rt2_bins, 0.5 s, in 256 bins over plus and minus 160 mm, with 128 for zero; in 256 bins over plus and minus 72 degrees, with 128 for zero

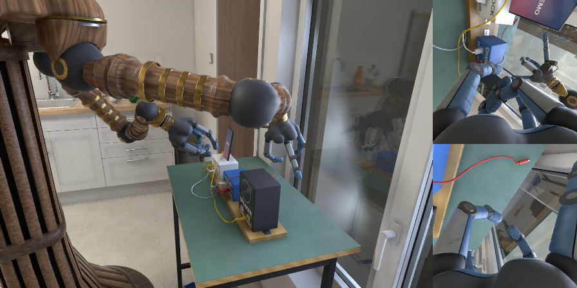R 760 -389 948, 28 -4 -96, 80 -55 26, 25, tips 0 -23 163, 146 0 158, 0 22 163, -146 0 157. L 510 -218 997, 69 -45 -56, 68 66 32, 0, tips 0 -33 117, 23 1 179, 0 6 154, -22 0 179. Base. Camera -67 -1021 1369, 57 75 -33, 80 -60 0

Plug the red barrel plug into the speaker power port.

0 162 199 88 145 136 72 222 128 128 128 128 128 128 128 128 128 128 128 128 128 128 128 128 128 128 255 128 128 126 128 128 128 128 128 128 128 128 128 128 128 128
